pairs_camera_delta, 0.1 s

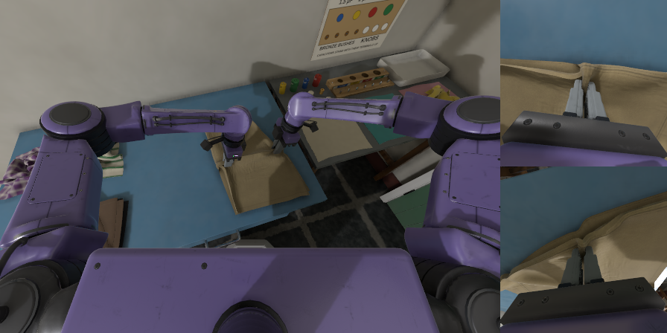R 103 -68 704, -23 52 82, 29 84 -45, 10. L -84 -18 677, -23 53 82, -29 -84 46, 10. Base. Head 0 62. Camera 1433, 0 -47 -88

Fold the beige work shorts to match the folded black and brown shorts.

R: position x=+1 y=-9 z=-15 rotation rx=+0.1 ry=+0.0 rz=-0.1 grip=-4 | L: position x=+0 y=-10 z=-16 rotation rx=-0.1 ry=+0.0 rz=+0.0 grip=-5 | base forward=+0 left=+0 turn_left=+0.0
